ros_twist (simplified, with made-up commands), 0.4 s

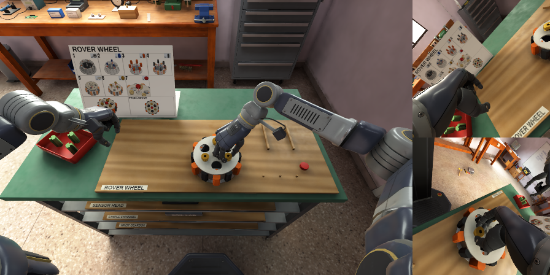R 452 -74 96, 0 -1 -100, -41 91 -1, 18, tips 14 30 124, 24 63 125, 6 63 125, -10 40 62, -21 40 55. L 474 295 174, 0 0 -100, -96 26 0, 23, tips 15 -20 125, 15 -73 126, 7 -44 74, -10 -40 66, -21 -39 60. Base. Head 0 52. Camera 109 0 638, 61 0 -79, 0 -100 0

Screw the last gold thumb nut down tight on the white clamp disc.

right_twist: {linear: {x: -0.001, y: 0.000, z: 0.002}, angular: {x: 0.00, y: 0.00, z: -1.75}}
right_gripper: {position: 0.003}
right_thumb: {thumb_x: 0.000, thumb_y: 0.000, thumb_z: 0.000}
right_index: {index_x: 0.000, index_y: 0.000, index_z: 0.000}
right_middle: {middle_x: 0.000, middle_y: 0.000, middle_z: 0.000}
right_ring: {ring_x: 0.000, ring_y: 0.002, ring_z: -0.009}
right_little: {little_x: -0.003, little_y: 0.004, little_z: -0.007}
left_twist: {linear: {x: 0.000, y: 0.000, z: 0.000}, angular: {x: 0.00, y: 0.00, z: 0.00}}
left_gripper: {position: 0.023}
left_thumb: {thumb_x: 0.000, thumb_y: 0.000, thumb_z: 0.000}
left_index: {index_x: 0.000, index_y: 0.000, index_z: 0.000}
left_middle: {middle_x: 0.000, middle_y: 0.000, middle_z: 0.000}
left_ring: {ring_x: 0.000, ring_y: 0.000, ring_z: 0.000}
left_little: {little_x: 0.000, little_y: 0.000, little_z: 0.000}
cmd_vel: {linear: {x: 0.000, y: 0.000}, angular: {z: 0.000}}
head: {pan: 0.00, tilt: 0.00}
